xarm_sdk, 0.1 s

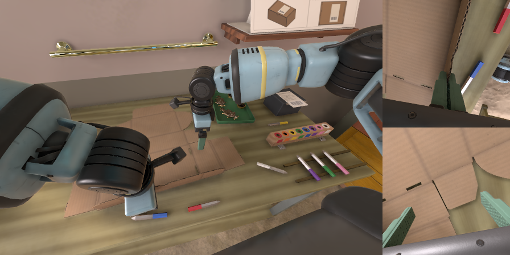R 548 -151 42, 3 2 -100, 98 -19 3, 110. L 383 39 68, 19 0 -98, -98 0 -19, 2. Base. Head -17 46. Camera 226 -24 432, 67 -20 -72, -29 -96 0
right.set_servo_cartesian([548.4, -151.4, 41.6, 178.5, -1.4, 79.0])
right.set_gripper_position(850)
left.set_servo_cartesian([383.0, 39.4, 67.6, -168.9, 0.2, -90.0])
left.set_gripper_position(17)
base.move(0.0, 0.0, 0.0)
head.move(-17.1, 45.9)

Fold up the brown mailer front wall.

right.set_servo_cartesian([535.9, -133.6, 42.2, 177.7, -3.5, 71.7])
left.set_servo_cartesian([361.7, 62.0, 63.7, -169.8, -0.1, -87.7])
left.set_gripper_position(1)
base.move(-0.1, -0.1, 0.0)
